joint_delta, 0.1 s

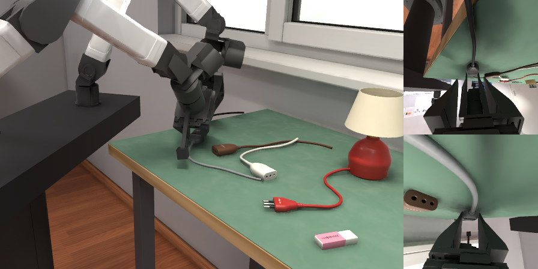R joints 49 53 70 16 60 -30, 398 191 16, 0 75 -66, -100 0 0, 34. L joints -11 23 108 59 42 -102, 390 266 50, 4 -75 -66, 100 6 -2, 56. Camera 608 -708 353, -20 92 -34, 97 22 3

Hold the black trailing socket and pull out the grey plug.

R496493512504483476490 L514500501489499503500
